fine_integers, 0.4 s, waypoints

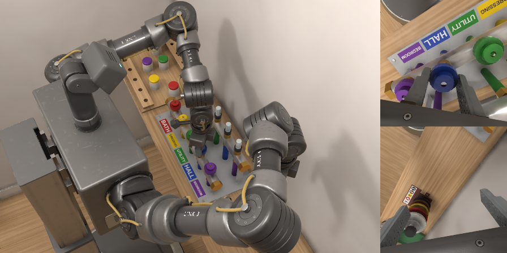R 406 -335 387, 0 0 -100, 76 65 0, 110. L 385 -5 136, 0 0 -100, 74 67 0, 40. Base. Camera -54 -722 1422, 28 51 -81, 87 -50 -1
40588,-33490,38698,-13203,-28494,46,11000,38450,-474,13589,12705,28675,-29,4043,0,0,0

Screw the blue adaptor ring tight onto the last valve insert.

40528,-33504,38706,-13203,-28495,38,11000,38413,-425,13247,12795,28683,-34,3051,1,-1,-3
